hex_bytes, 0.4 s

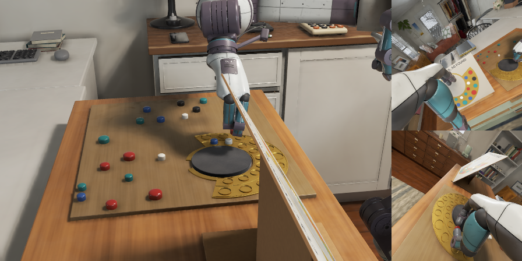R 73 439 920, -1 100 0, 3 0 -100, 2, tips 24 40 134, 27 70 136, 9 55 79. L 283 158 525, 0 100 0, 99 0 13, 119, tips 21 14 152, 30 -130 154, 6 -130 154. Base. Camera 479, -1 43 90, 100 2 0

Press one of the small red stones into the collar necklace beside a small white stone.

8AB8978907F68057DDFFF800800800800800800800800800800800800800800800000800800800800800800800800800800800800
